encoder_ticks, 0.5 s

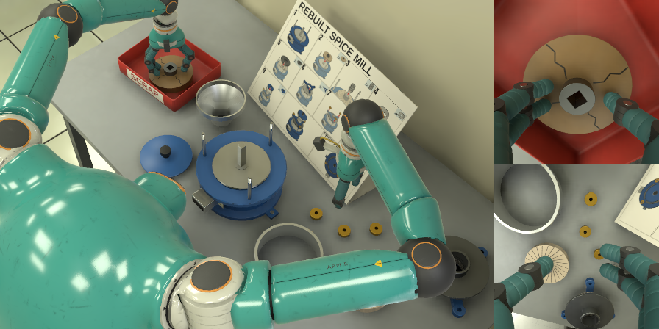R joints 90 73 -71 108 99 -89 43, 441 -245 202, 0 0 -100, 98 20 0, 48, tips 0 -33 145, 12 32 146, -12 32 146. L joints 89 53 -103 51 -67 67 -37, 588 373 40, -1 1 -100, 66 -75 -1, 53, tips 0 37 145, 12 -32 146, -12 -35 146. Torso joints 479. Base. Camera -293 -529 1382, 46 34 -82, 60 -80 1
3067,2873,1242,3277,3170,1037,2543,48,0,-33,145,12,32,146,-12,32,146,3060,2653,877,2632,1283,2806,1622,53,0,37,145,12,-32,146,-12,-35,146,479,0,0,2048

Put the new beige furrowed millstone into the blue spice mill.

2998,2962,1229,3341,3142,1096,2213,49,0,-33,145,12,32,146,-12,32,146,3116,2702,879,2699,1277,2847,1651,18,0,24,142,12,-23,144,-12,-25,144,479,0,0,2048
